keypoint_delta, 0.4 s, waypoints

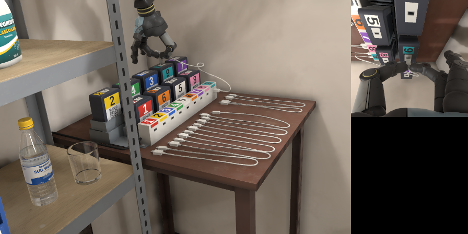R -86 302 1349, 13 94 31, -86 -5 51, 5, tips 0 -17 158, 30 95 176, 0 11 160, -30 95 176. Base. Camera 484, -3 37 93, 100 9 0

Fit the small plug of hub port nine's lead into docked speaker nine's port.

R507496508485505488493505484t500515491i500499500m500476485r500500500 B500500500
